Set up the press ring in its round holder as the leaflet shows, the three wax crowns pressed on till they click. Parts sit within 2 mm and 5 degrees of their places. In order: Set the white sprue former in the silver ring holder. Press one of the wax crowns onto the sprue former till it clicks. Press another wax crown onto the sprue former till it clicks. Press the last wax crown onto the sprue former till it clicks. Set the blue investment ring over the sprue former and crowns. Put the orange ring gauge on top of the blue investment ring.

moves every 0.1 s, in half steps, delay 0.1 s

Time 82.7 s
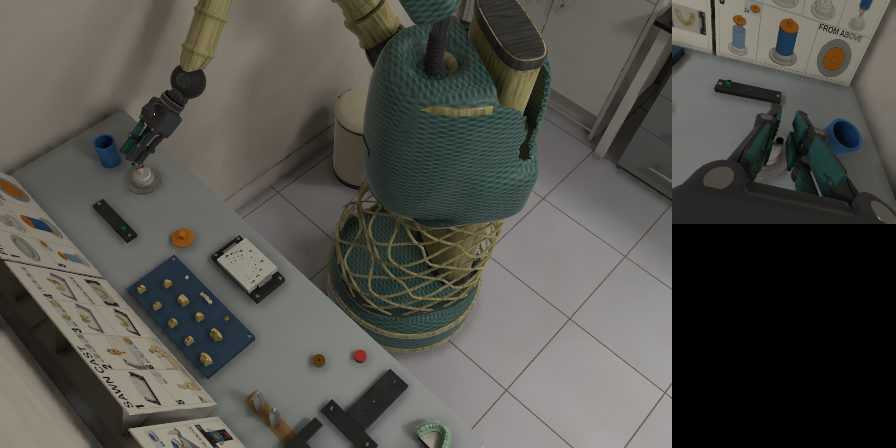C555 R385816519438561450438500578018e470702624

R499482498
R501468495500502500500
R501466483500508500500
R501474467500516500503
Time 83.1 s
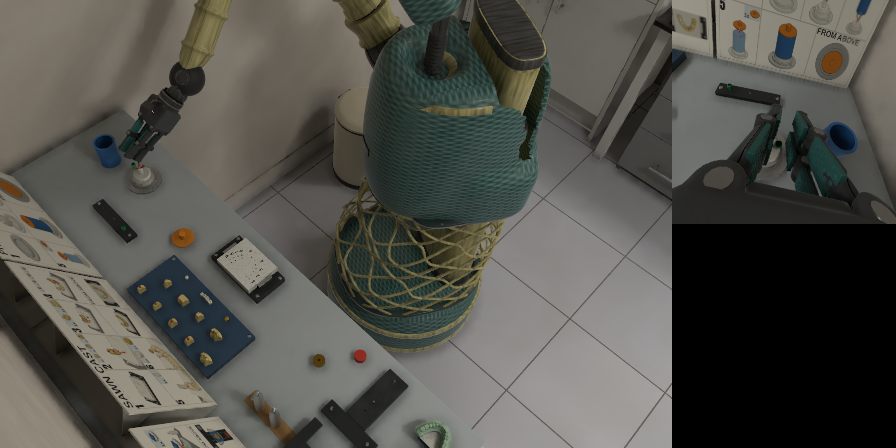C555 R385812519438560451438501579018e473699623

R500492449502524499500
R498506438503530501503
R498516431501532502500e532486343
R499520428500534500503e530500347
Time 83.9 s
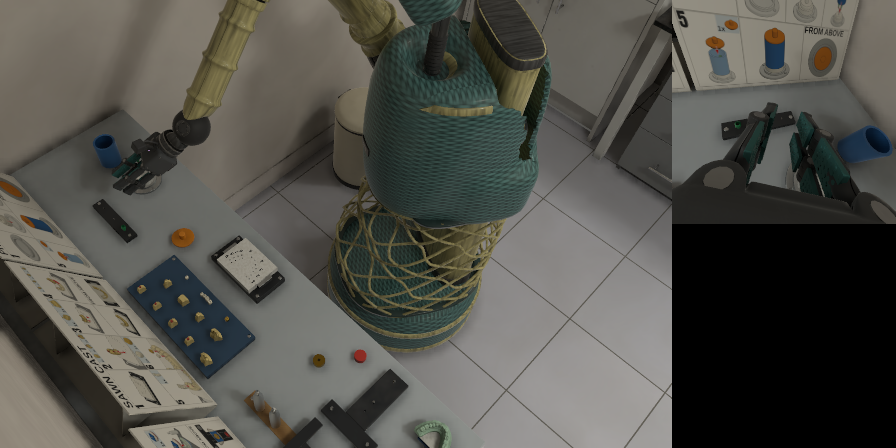C555 R384814495424561478473501596029e487694567

R499526436500534500500e461550446
R500526442502528499503e453554460
R502524457502520499500e462544471
R500520477500512500500e469532483
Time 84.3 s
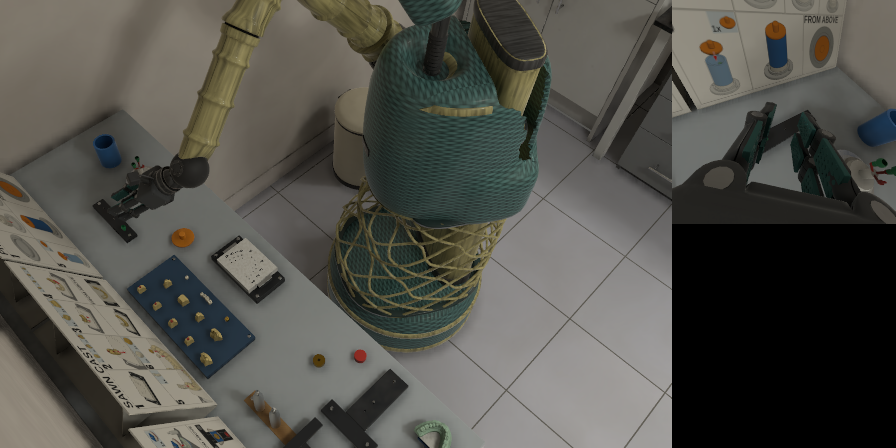C555 R384819480421561499499500600032e479705554

R499510491e481516495
R501504497e493506500
R502500499498500501500e498500501
hold
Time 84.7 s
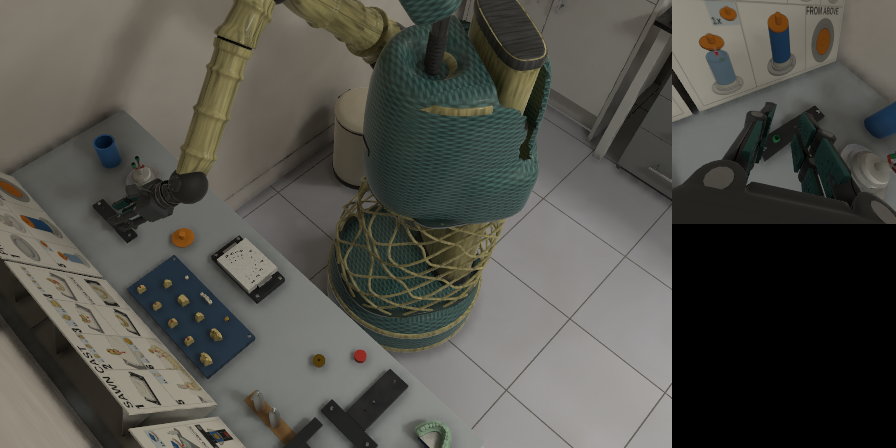C555 R384823475421561505506500600032e475709552

hold
R490510499500500500493
R483518499500500500490
R485522498
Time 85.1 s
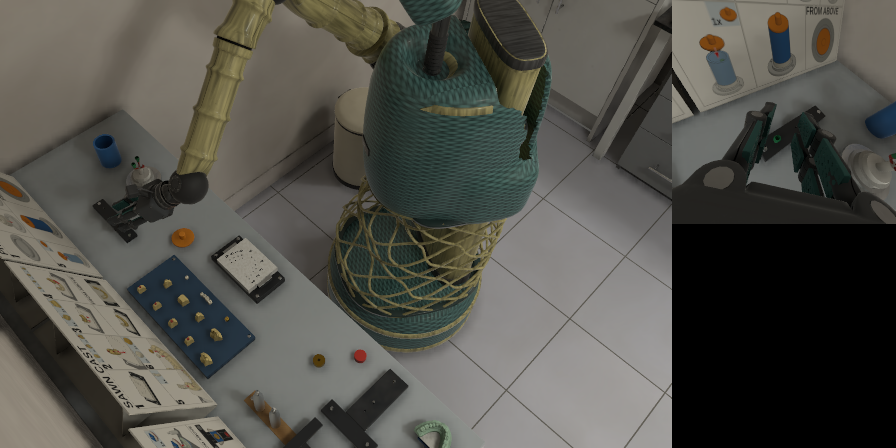C555 R384823475421561505506500600032e474710552

R490522499
R496518500
R498516501
hold
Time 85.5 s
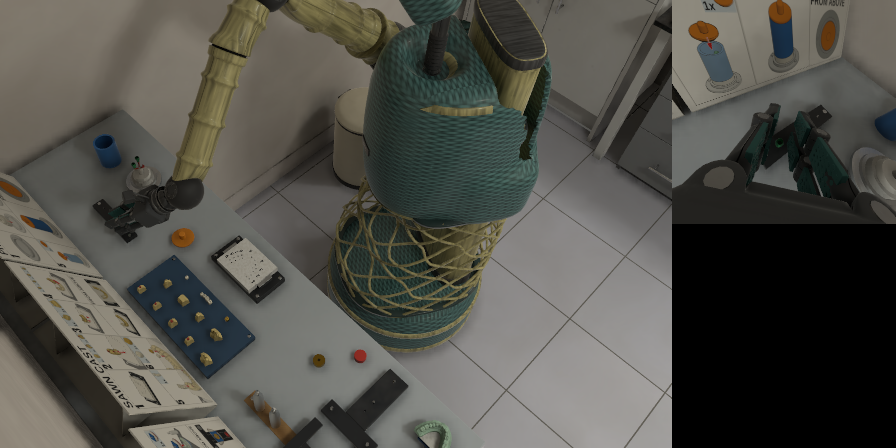C555 R381828474421561505506500600022e471713550

R503502501
hold
hold
R500500500500500500484
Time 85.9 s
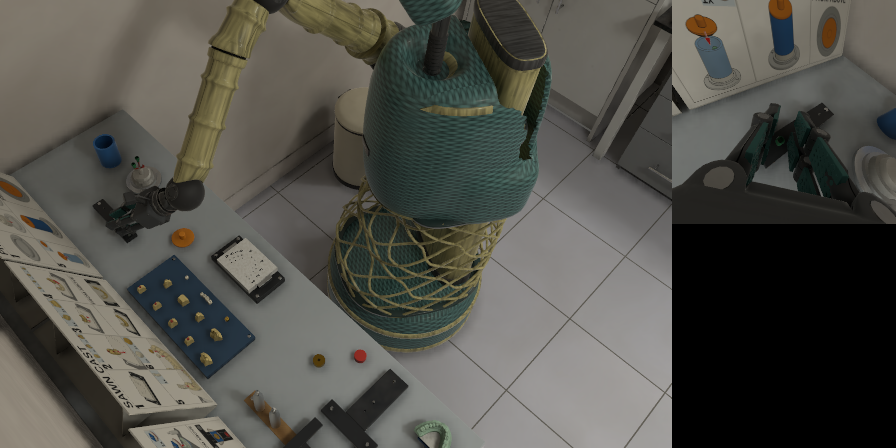C555 R381829474421561505506500600022e471714550

hold
hold
hold
hold
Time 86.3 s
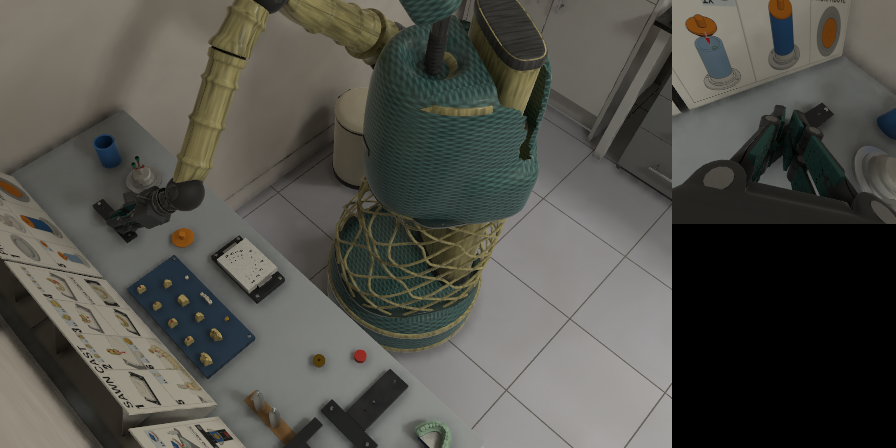C555 R381829474421561505506500600009e471714550

hold
R500484500500500500504
R501466506
R504456526
R505456548
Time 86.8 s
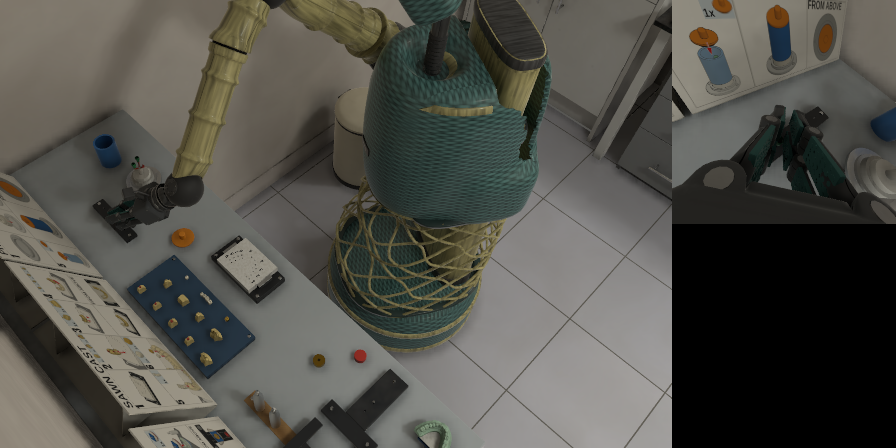C555 R381825476421561505506500600009e472712552

R506458569e524456556
R508462584
R510464592
R510466594
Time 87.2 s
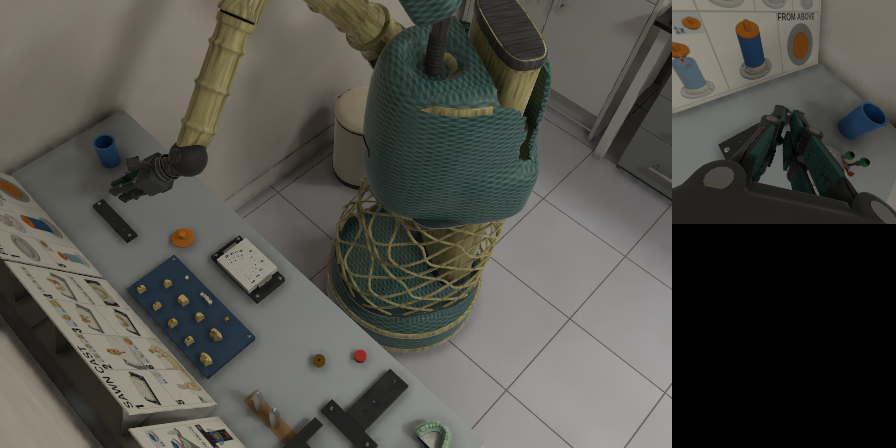C555 R383817489421561504506501600009e477702564

R509472590
R508478579
R506490557e515480537
R503502533
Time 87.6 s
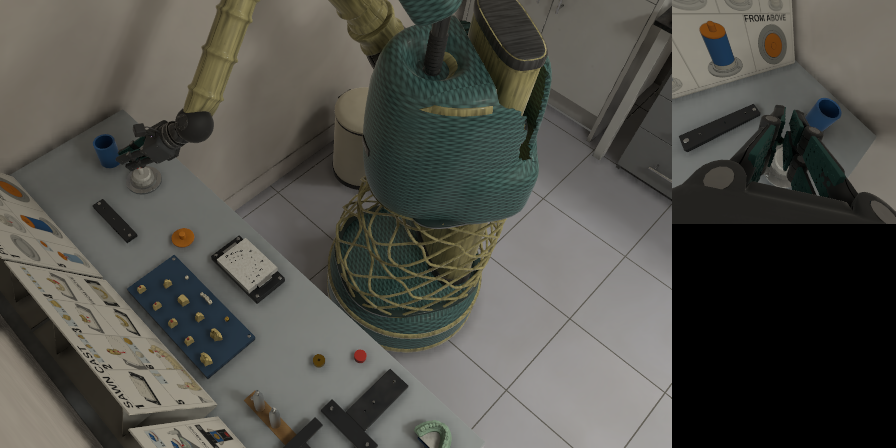C555 R385810511421561504506501600009e481695581

R501506513
hold
R500500500
hold
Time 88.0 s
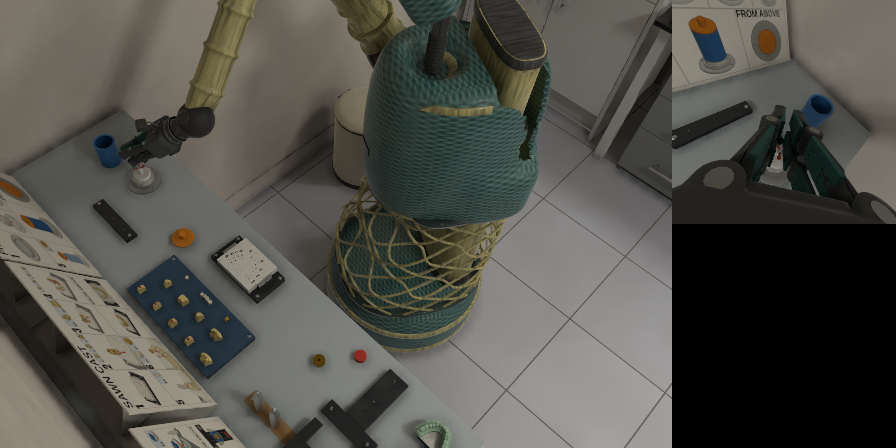C555 R385811514421561505507500600009e482693583

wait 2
R503500501
R507502503
R509502504
R510502506
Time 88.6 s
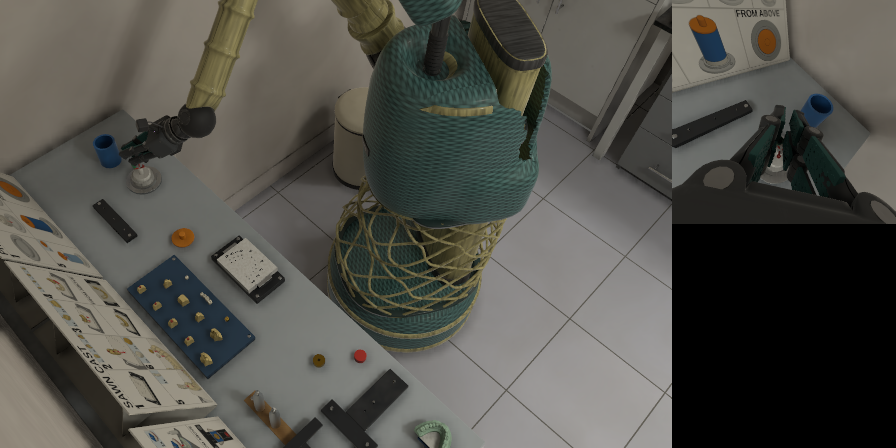C555 R385811514421561505507500600009e482693583

R510502506
R509504504
R507508503
R504510502
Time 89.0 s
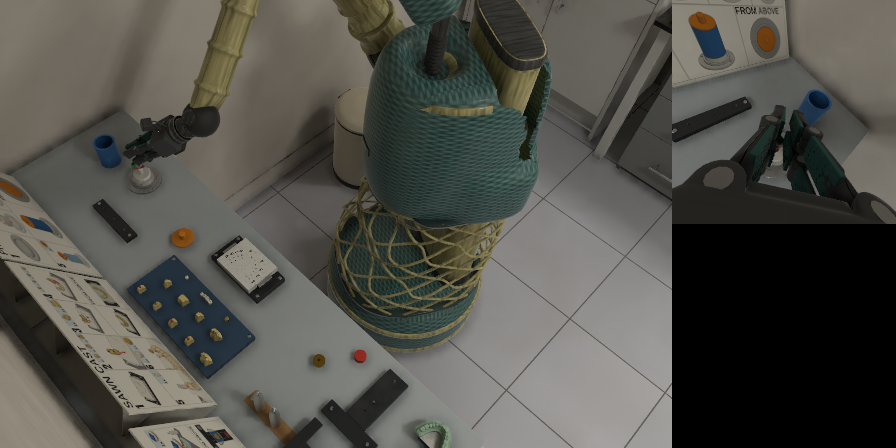C555 R388812515421561505507500600009e483693583

R503510501
R503510501
R502510499
R500510500
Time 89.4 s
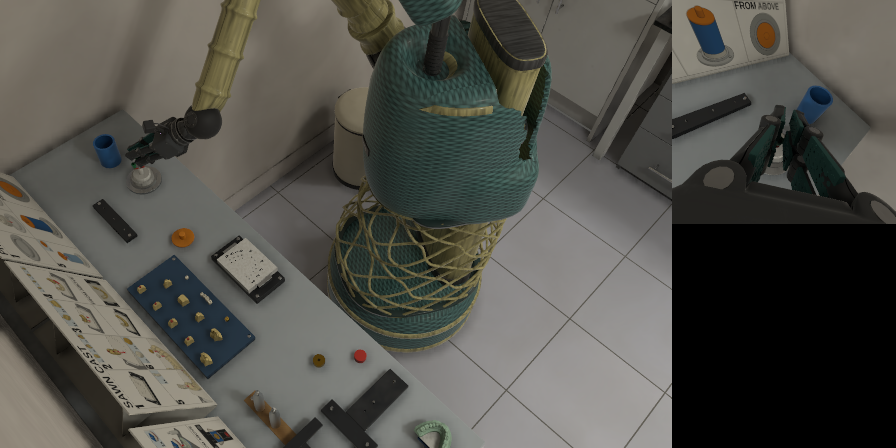C555 R388814515421561505507500600009e482693583

R500510500
R500508500
R500508500
R500510500
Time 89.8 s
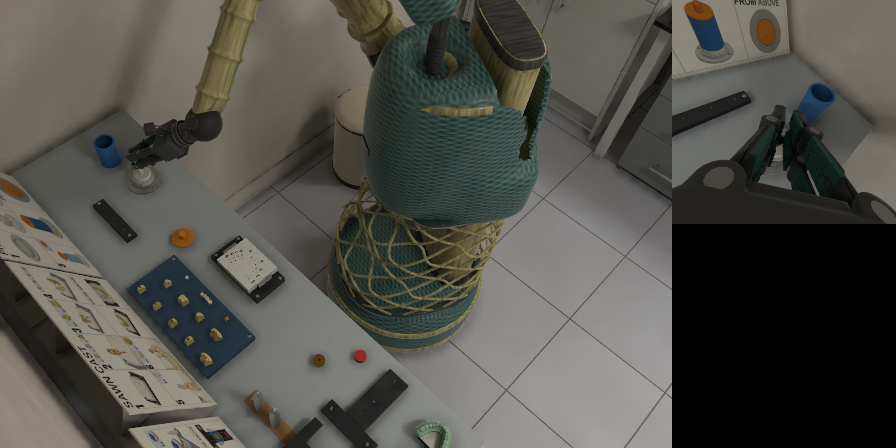C555 R388816515421561505507500600009e481694582

R500500500
hold
hold
hold
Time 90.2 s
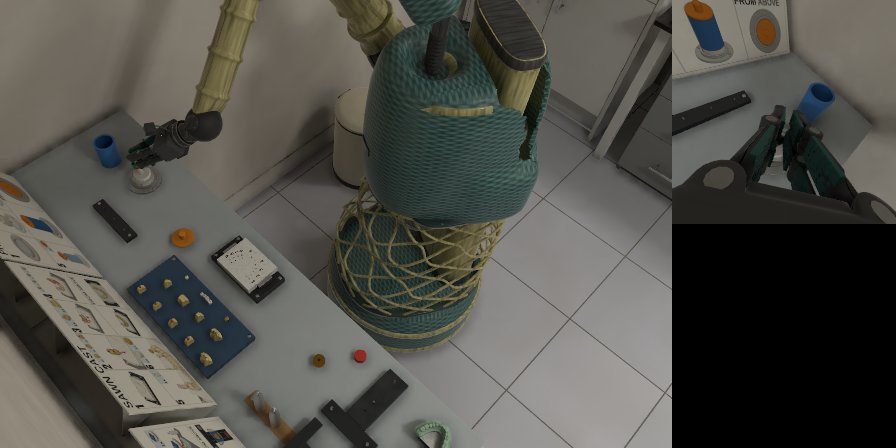C555 R388816515421561505507500600009e481694582

hold
hold
R500500500500500500510
R500500500500500500508
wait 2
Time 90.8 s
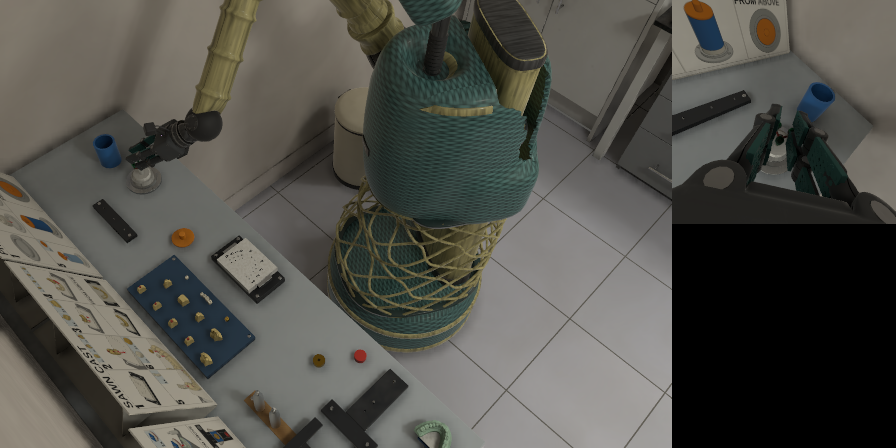C555 R388816516421561505507500600018e481694582

hold
R500488500
R500472500500498500507
R494468506500494500500
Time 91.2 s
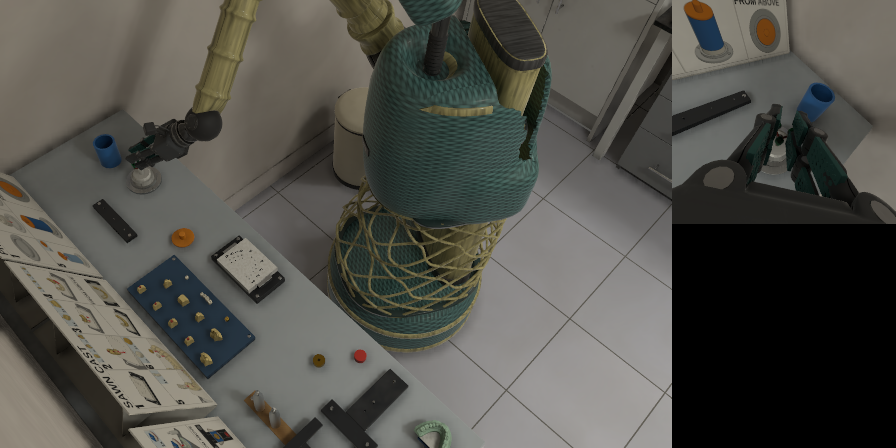C555 R388815516421561505507500600018e481694583

R484476516500488500520
R471486526500480500500
R463494536500472500517
R460500542500468500500
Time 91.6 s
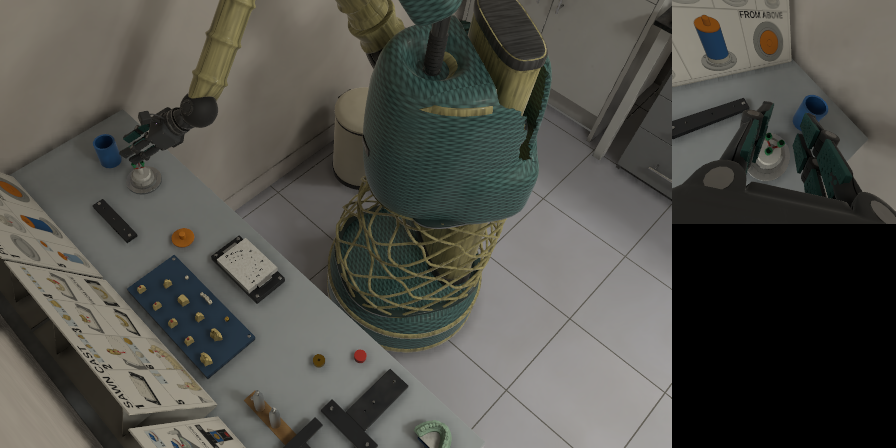C555 R385810519421561498497500600038e482692592

R458506543500468500518
R456506543500468500500
R456506543499466498516
R460508542499468498500
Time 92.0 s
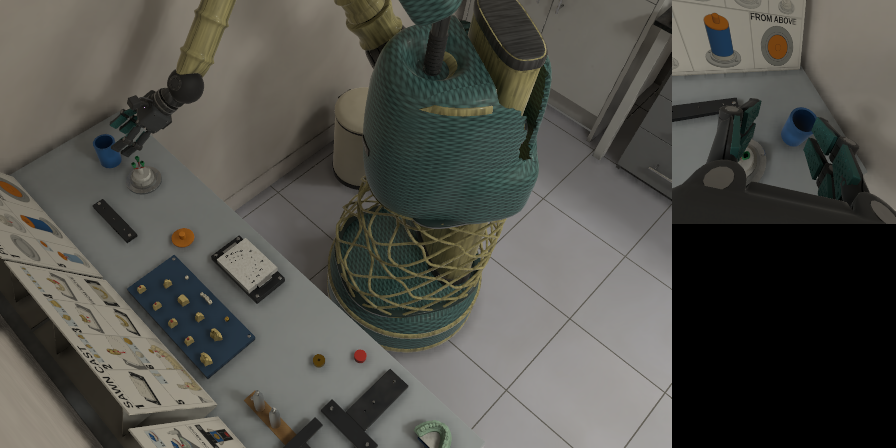C555 R375810528424561479473500596068e475696612

R463510539500472500506
R472512528500478500500
R482516517500486500500
R492512510500494500500
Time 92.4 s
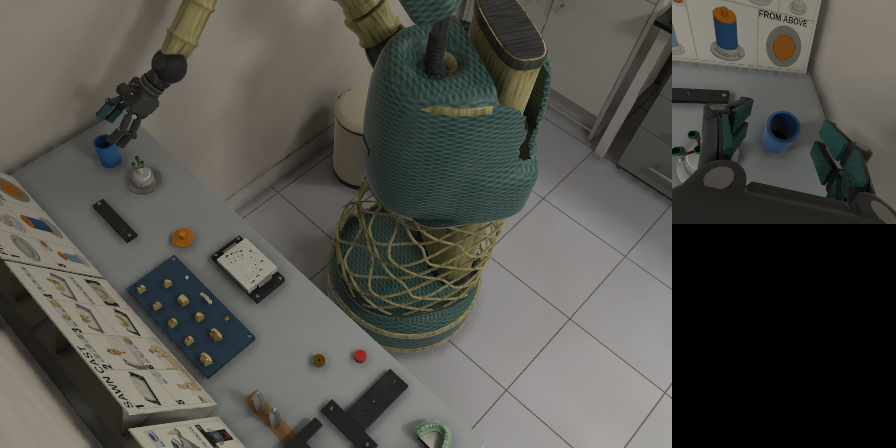C555 R367813536431562463453500588085e470703629

hold
hold
hold
hold
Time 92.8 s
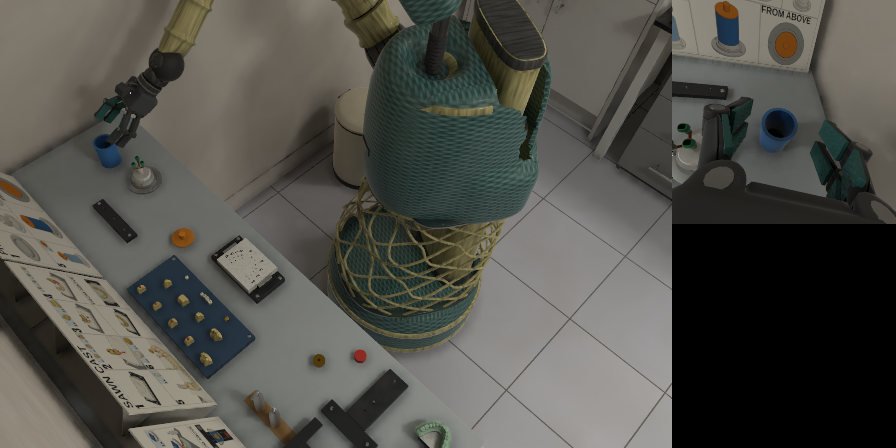C555 R366814538432562462451500587085e469705632

hold
R501500497
R501498497
R501498497
hold
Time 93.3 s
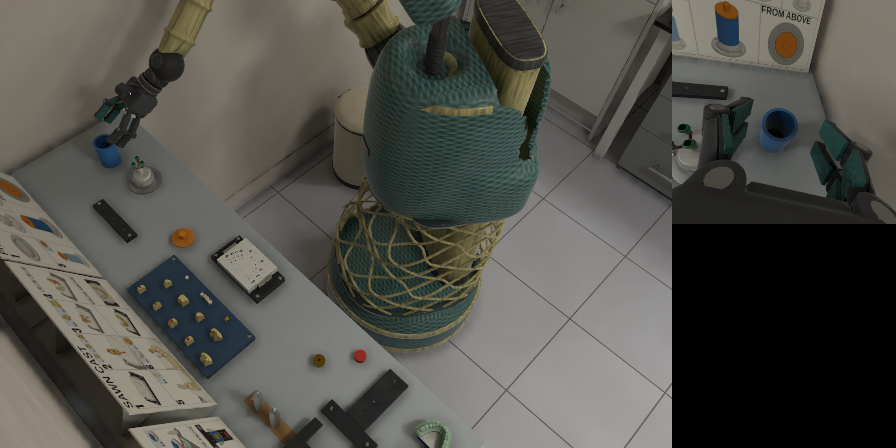C555 R366814537432562462451500587085e469705631

hold
hold
R495512496500500500496e488510500
R488524491500500500491e475522501
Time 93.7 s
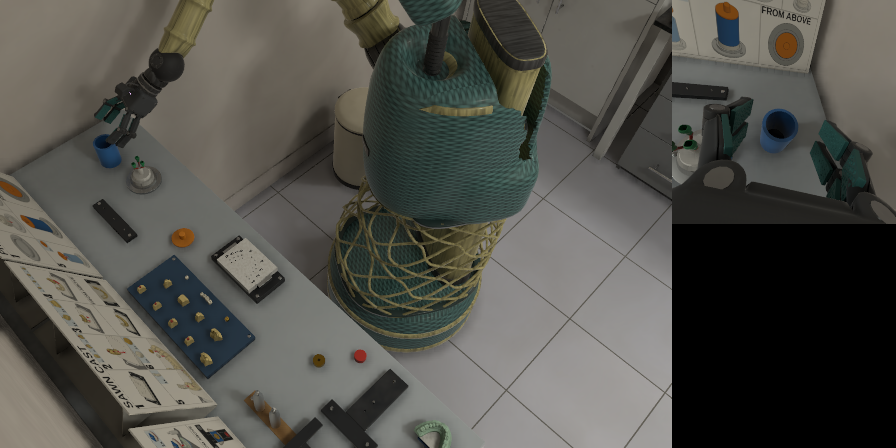C555 R366814537432562462451500587085e469704631

R481536488e465530500
R481540488498500501497e462534499
R484538489e466536502
R487532489e469534502
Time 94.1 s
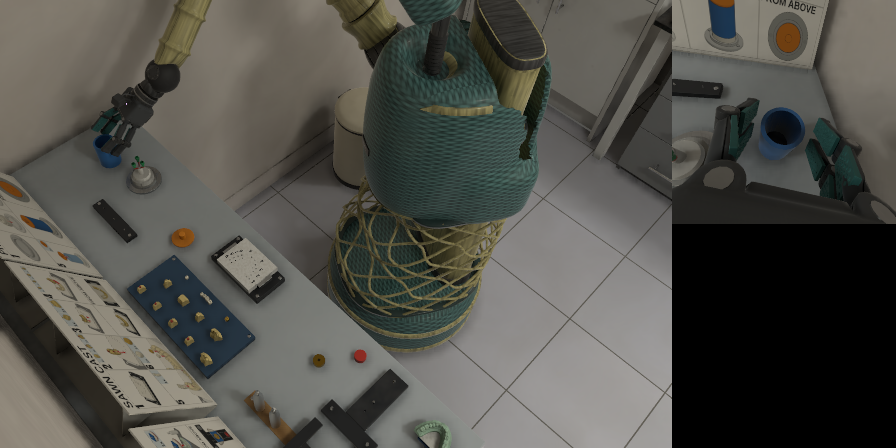C555 R363822535431562461451500587073e462710630

R488528491e475528501
R489524493e478524502
R491522493e480522502
R492518495e485518502
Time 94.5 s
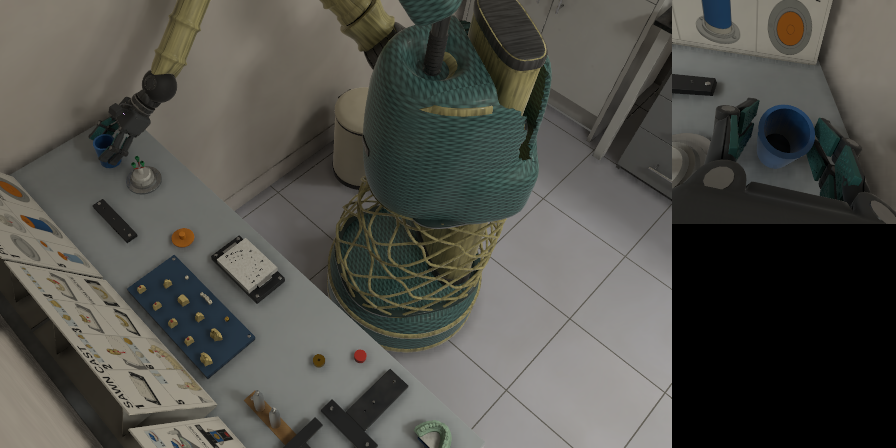C555 R360828533431562461451500587073e456717630

Re492510502
hold
hold
R500502500500500500477
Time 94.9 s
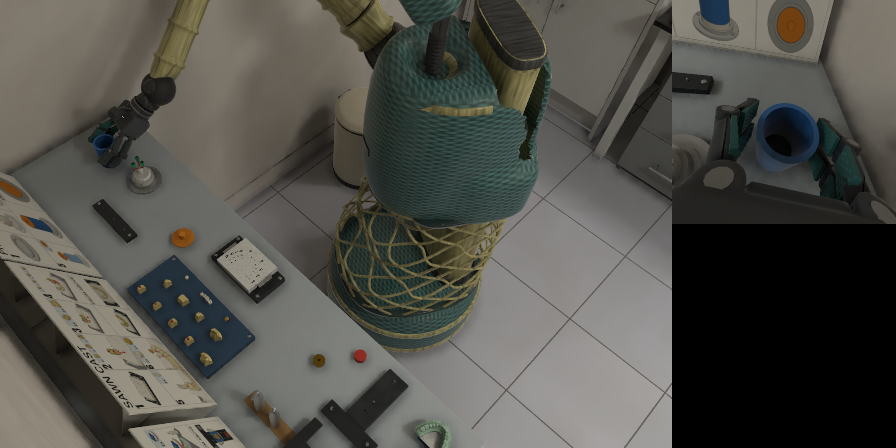C555 R359830533431562461451500587073e454719630

hold
hold
hold
hold
R502498499500500500494
